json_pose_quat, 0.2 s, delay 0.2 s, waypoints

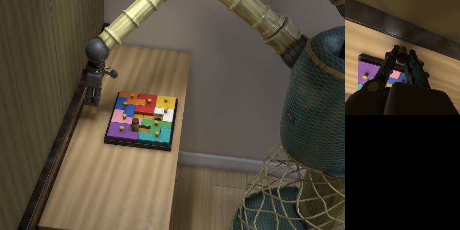R 880 -342 95, 10 -4 -99, -34 -94 0, 26. Camera 1086 1117 1291, -27 -71 -65, -95 29 7
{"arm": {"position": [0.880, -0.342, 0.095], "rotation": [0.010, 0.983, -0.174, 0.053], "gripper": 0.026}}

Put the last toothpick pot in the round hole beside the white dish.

{"arm": {"position": [0.843, -0.331, 0.125], "rotation": [0.006, 0.993, -0.110, 0.049], "gripper": 0.000}}
